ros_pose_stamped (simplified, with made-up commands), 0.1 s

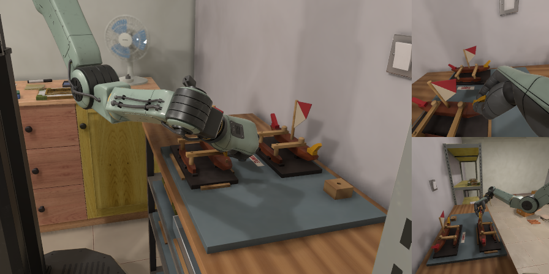R 542 -319 956, 0 70 -71, 100 -2 -2, 0, tips 21 42 148, 22 68 150, 8 54 76, -14 51 68. Camera 337 -1093 1293, 17 92 -36, 98 -17 3
pose: {position: {x: 0.5420, y: -0.3192, z: 0.9557}, orientation: {x: -0.662, y: -0.645, z: -0.265, w: 0.274}}
gripper: {position: 0.0000}
thumb: {thumb_x: 0.0205, thumb_y: 0.0425, thumb_z: 0.1481}
index: {index_x: 0.0219, index_y: 0.0677, index_z: 0.1498}
middle: {middle_x: 0.0081, middle_y: 0.0540, middle_z: 0.0760}
ring: {ring_x: -0.0136, ring_y: 0.0514, ring_z: 0.0676}

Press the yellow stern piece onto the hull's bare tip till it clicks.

pose: {position: {x: 0.5426, y: -0.3188, z: 0.9494}, orientation: {x: -0.657, y: -0.652, z: -0.262, w: 0.273}}
thumb: {thumb_x: 0.0227, thumb_y: 0.0544, thumb_z: 0.1442}
index: {index_x: 0.0239, index_y: 0.0553, index_z: 0.1450}
middle: {middle_x: 0.0081, middle_y: 0.0537, middle_z: 0.0761}
ring: {ring_x: -0.0136, ring_y: 0.0514, ring_z: 0.0675}
